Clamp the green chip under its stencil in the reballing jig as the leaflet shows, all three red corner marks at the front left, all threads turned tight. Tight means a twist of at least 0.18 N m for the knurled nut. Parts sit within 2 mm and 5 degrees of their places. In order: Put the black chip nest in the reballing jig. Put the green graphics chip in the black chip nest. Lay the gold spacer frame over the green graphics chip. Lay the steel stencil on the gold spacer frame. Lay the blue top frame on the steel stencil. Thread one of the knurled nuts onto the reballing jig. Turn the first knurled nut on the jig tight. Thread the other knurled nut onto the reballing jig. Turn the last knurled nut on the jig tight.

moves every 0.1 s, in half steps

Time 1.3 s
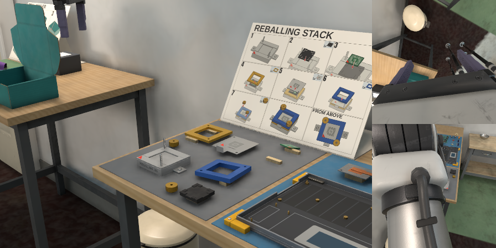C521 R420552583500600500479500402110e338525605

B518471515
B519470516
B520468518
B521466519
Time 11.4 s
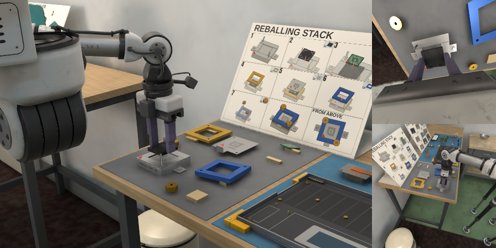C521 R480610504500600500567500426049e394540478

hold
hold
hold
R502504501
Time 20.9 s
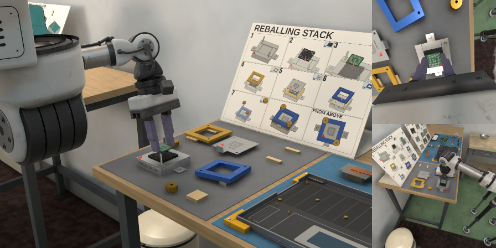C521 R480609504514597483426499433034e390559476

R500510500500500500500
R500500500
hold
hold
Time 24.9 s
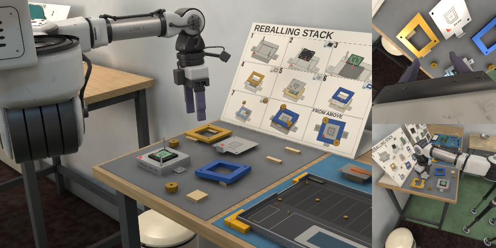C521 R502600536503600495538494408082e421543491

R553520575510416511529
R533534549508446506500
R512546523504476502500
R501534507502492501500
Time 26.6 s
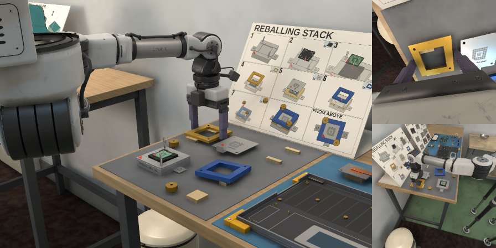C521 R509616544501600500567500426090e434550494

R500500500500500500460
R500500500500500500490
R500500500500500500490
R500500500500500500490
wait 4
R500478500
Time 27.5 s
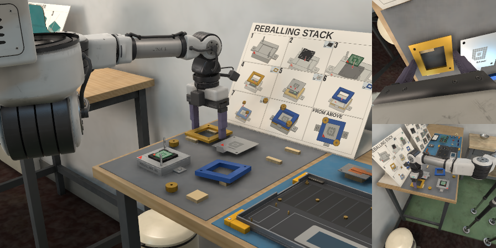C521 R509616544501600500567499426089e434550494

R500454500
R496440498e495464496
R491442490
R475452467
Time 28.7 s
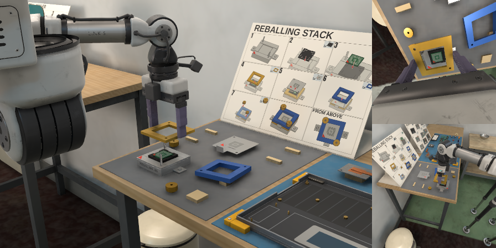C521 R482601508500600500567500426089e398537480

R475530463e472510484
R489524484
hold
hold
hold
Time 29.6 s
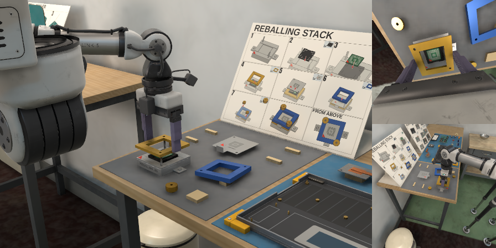C521 R480608505500600499567499426089e394541478

R500530500
R500528500
R501516498
R500504500
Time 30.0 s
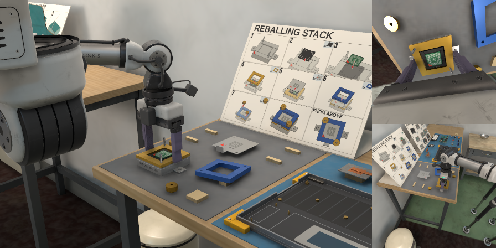C521 R480613505500600499567499426089e394544479

R500500500
hold
R500500500500500500510
R500500500500500500509
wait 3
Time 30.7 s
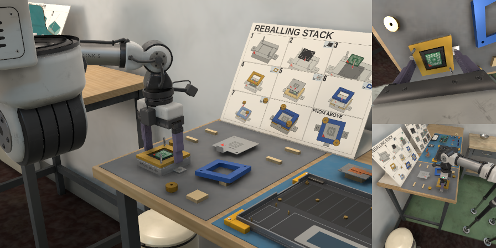C521 R480614505500600499567499426098e394544479

hold
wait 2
R500478500
R502454501500502500500e502472496
R510440502500514500500
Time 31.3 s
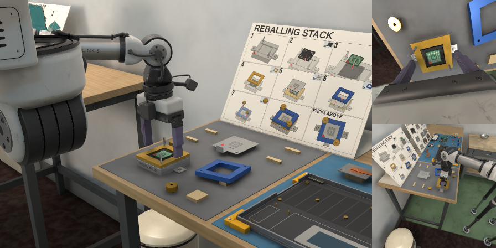C521 R480609505500600499566499425098e394541478

R524442506500530500500
R543462512500556500500
R561484515500580500460e557502533
R571498517500592500460e565510537
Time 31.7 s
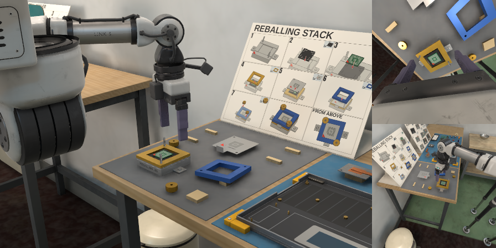C521 R489600507500600499532499405098e402539483

R570500519501594498460e564518534
R568500518501594498500e565518530
R569504517501594498460e567516527
R569512517501592498460e570516524
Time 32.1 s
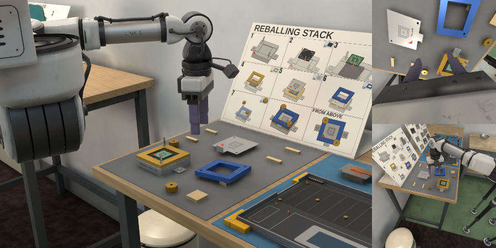C521 R504600511500600499462499408058e417542489

R565522515501586498462e559522519
R542536509501556498500e540528513
R515544504501524498500e513526506
R504532502e504512502
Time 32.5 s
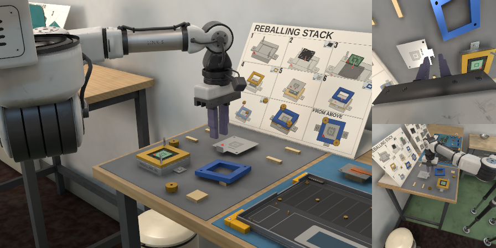C521 R513607513500600499426499432020e426548492

Re500502500
R500500500502500501500
hold
R500502500
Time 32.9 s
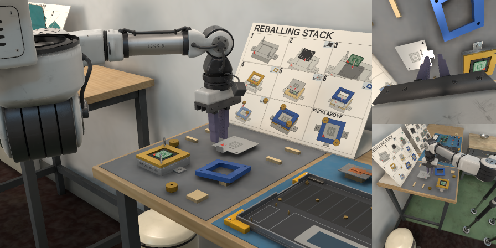C521 R514609513500600500426500433020e426548492

R501514498
R503528499
R502532501
R500526500
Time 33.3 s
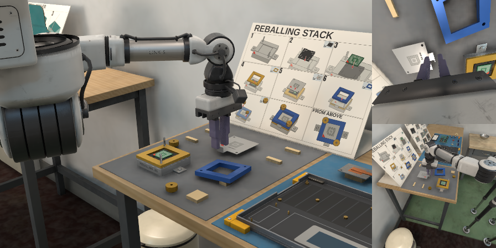C521 R514613513500600500426500433020e427551493

R500514500
hold
hold
R500500500501500498480
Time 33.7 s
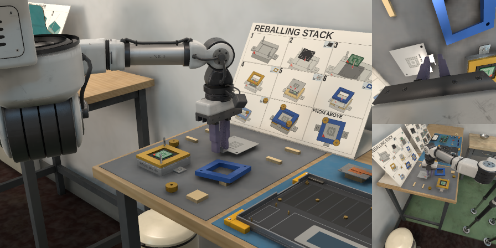C521 R514615513500600500426500433020e427552493

hold
R500500500500500500500
hold
hold
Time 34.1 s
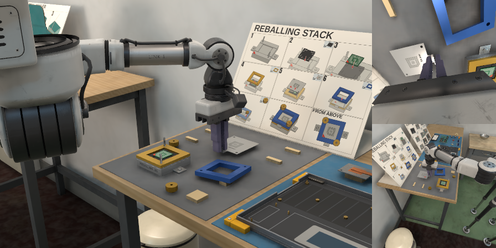C521 R514615513500600500426500433003e426552493

hold
hold
hold
R498478499
R498456499
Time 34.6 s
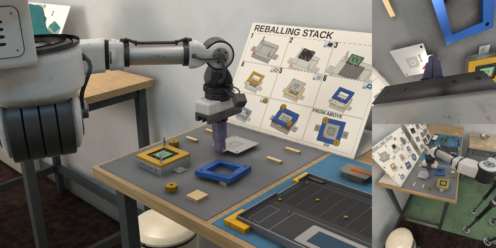C521 R514614513500600500426500433000e426551493

R496442498e499466497
R489442495
R462452486
R433468473
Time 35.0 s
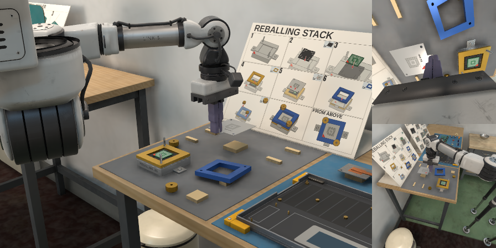C521 R510602512500600500426500433000e422545491

R413482465e412490471
R406494462e409488463
R404500461e408494456
R402500460e407502449
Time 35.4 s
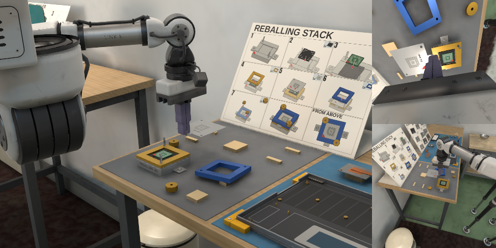C521 R490600503500600500426501433000e402543483

R402500460e405506442
R407502462e413508439
R433516473e440508452
R461530483
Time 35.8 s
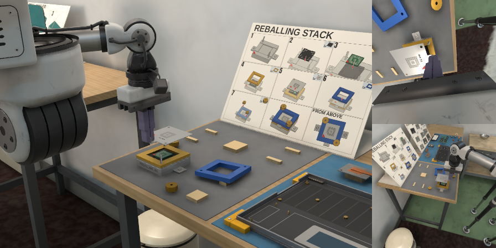C521 R471601496500600500426501433000e385545471

R483522493
hold
R498500499
hold
R500502500
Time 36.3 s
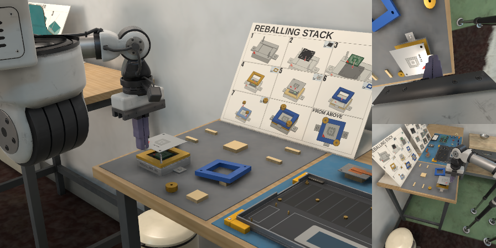C521 R469604495500600500426500433000e383546470

R500508500
R500514500
R500520500
R500524500
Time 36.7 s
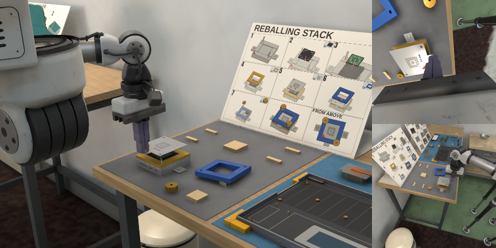C521 R469607495500600500426500433000e383548470

R500526500
R500522500
R500512500
R500504500
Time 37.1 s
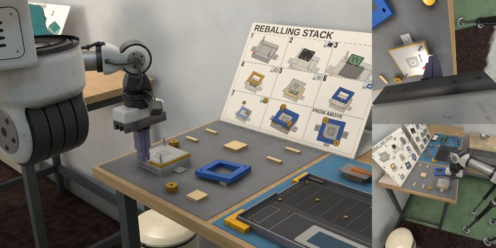C521 R469611495500600500426500433000e383550470

hold
hold
R500500500500500500513
hold
hold
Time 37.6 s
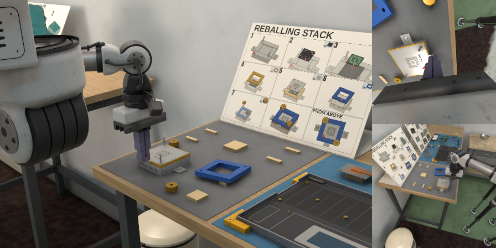C521 R469611495500600500426500433008e383550470

hold
hold
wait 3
R500474500
R504450500e502472501
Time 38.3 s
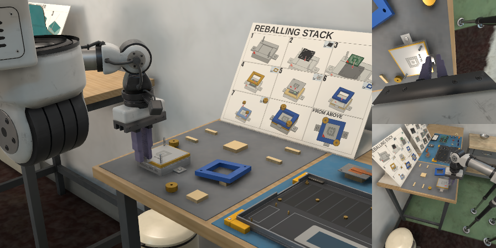C521 R469609495500600500426500433013e383549470

R528446495500496500500e525464517
R559456490497492501500e549472538
R586476487495490502500e574482556
R602492485493488501540e593486562
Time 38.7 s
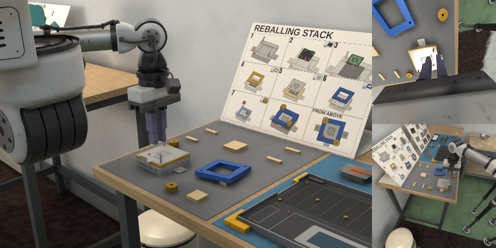C521 R481600493499600498429498429013e393543477

R608502481493488501540
R608502481493488501540
R606506482495486502540
R597516483495488502540e599506534
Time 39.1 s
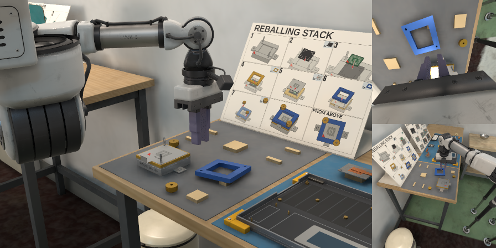C521 R504600489498600493437493423026e416543489

R564534488496492500540e566510520
R528544495498496499540
R507532499501500498540
R502512501501500498538
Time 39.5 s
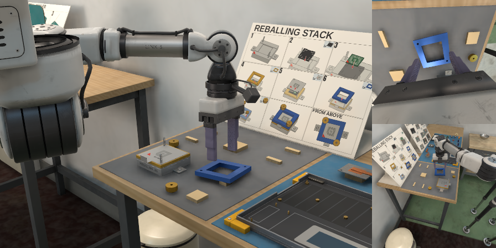C521 R514608488498600491440492421080e425546492

hold
R498498499
hold
hold
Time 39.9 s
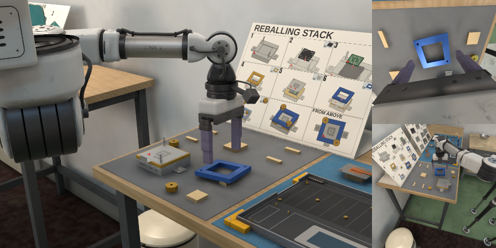C521 R513608488499600491440492421104e424546492

hold
R501522498
R500542496503500499500
R500544496
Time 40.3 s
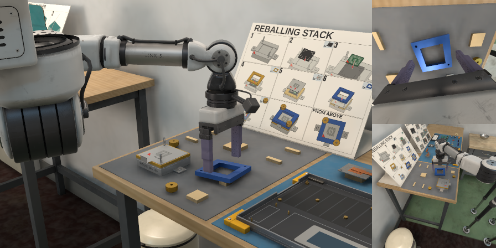C521 R513614487499600492440493421104e424549492

R500534496
R501518498
hold
R500500500
R500500500500500500460
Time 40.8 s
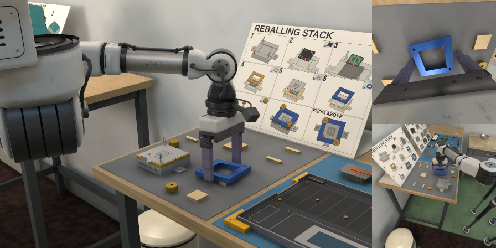C521 R513617487499600492440493420104e424551492

R500500500500500500460
R500500500500500500460
hold
R500500500500500500460
R500500500500500500490
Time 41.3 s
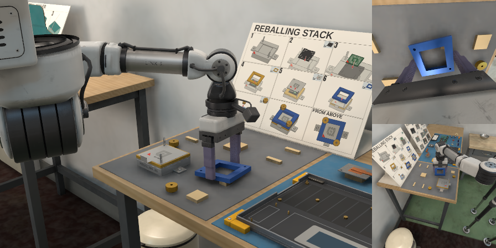C521 R513617487499600492440493420089e424551492

R500500500500500500490
R500500500500500500490
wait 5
R500478500e498484499
R500456500e501472498
R499446502e499468497
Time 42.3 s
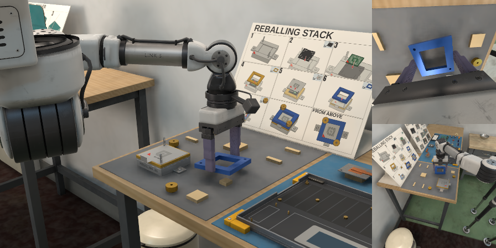C521 R513611487499600492440493420089e424548492

R494444504500494500500e495472496
R477446512501474503500e473468491
R457454523503450503500e457466484
R440472533505428504500e442470477
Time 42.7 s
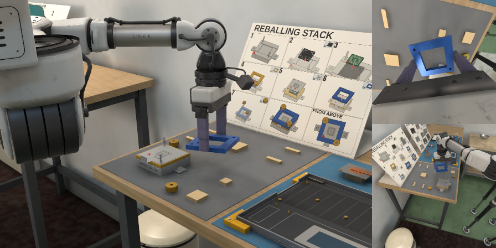C521 R507600490499600494463494407089e419541490

R427490538505414504500e434476472
R422500540505408504500e429478467
R422500540505408504500e433478464
R424500541505410504500e437482464
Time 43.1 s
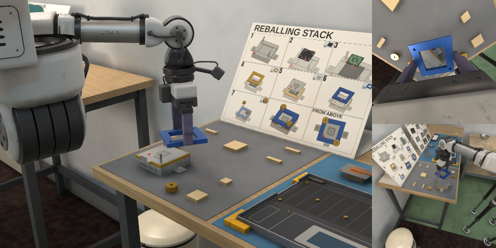C521 R490600499500600497531497405089e404536483

R426502540506414502500e446482464
R446516529504436502500
R470528515502464501500
R489522506502484501500
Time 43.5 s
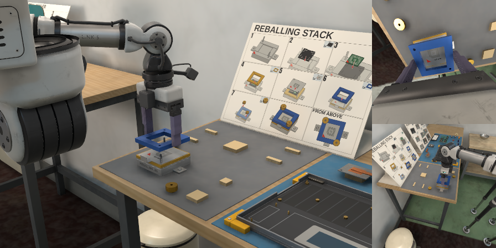C521 R480604504500600499567500425089e395535477

hold
hold
hold
R500506500
R500512500
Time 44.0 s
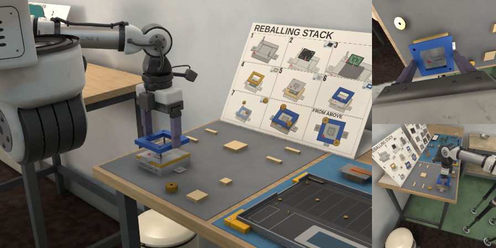C521 R480605504500600500567500426089e395536477

R500518500
R500520500
R500522500
R500522500
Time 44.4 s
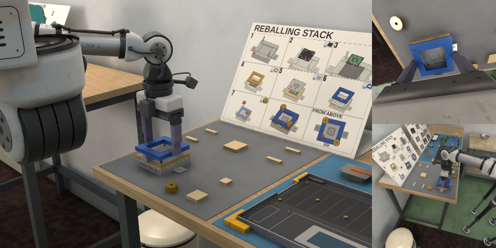C521 R480609505500600500567500426089e395539478

R500514500
hold
hold
R500500500498500499510
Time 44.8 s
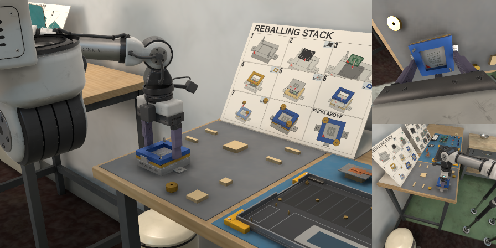C521 R480611505500600500567500426089e395540478

R500500500498500499509
hold
hold
hold
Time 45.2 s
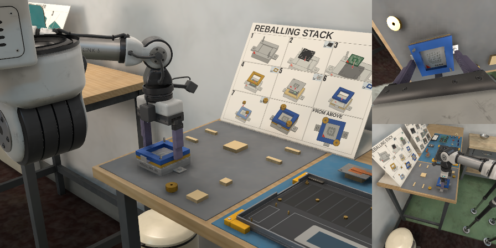C521 R480611505500600499567499426098e395540478

hold
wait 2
R500474500e500480496
R502450505500494500500
R506446527500468500500
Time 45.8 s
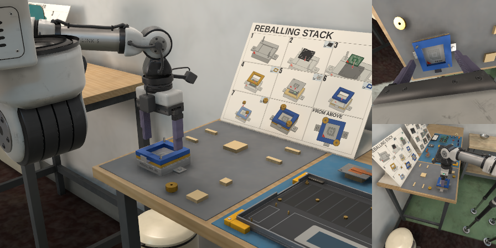C521 R480604506500600499571500429098e395536478

R511458550500438500500e523472508
R516478568502416501500e535476515
R517494577501404503460e543490523
R518504580499400502460e546496524
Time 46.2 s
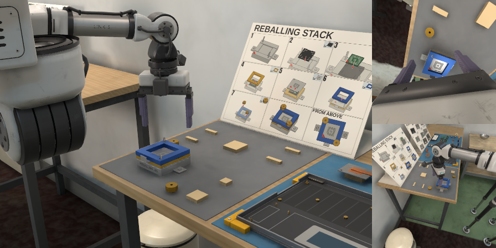C521 R483600521500600499599500487098e402532481

R517512577500406500460e545496522
R511530555502434501500e531510518
R505542528502464501460
R502532510503486499469
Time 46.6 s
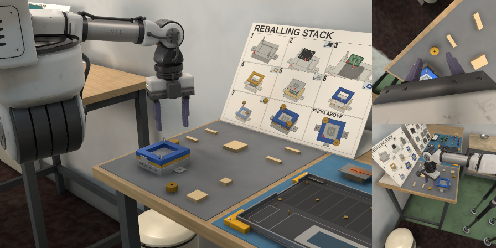C521 R486607531500600499596500529058e409534485

R501512503
hold
hold
hold
hold
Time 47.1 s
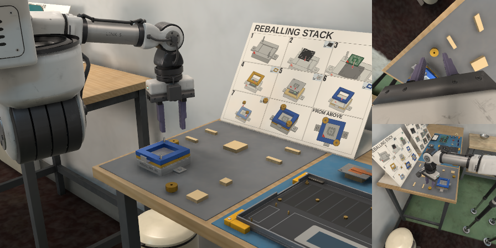C521 R486607531500600500596500529042e409535485

R500522500500498500500
R501544503
R502548501
R500536500
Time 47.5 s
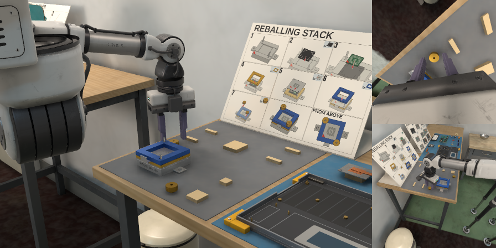C521 R486614531500600500595500530042e409539486

R501520498e502502501
Re504498502
hold
R500500500500500500460
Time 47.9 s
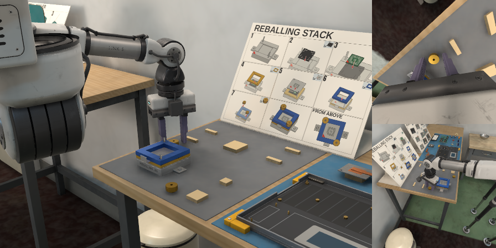C521 R486617531500600500595500530042e410540486

R499500502500500500460
R500500500500500500460
hold
R500500500500500500471
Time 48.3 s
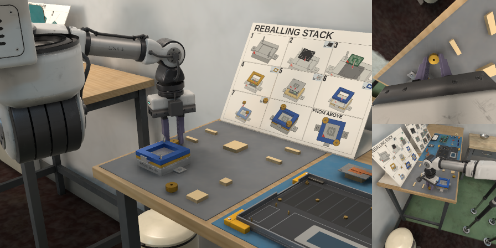C521 R486617531500600500595500530025e410540486

hold
hold
hold
R500478500
R500458500
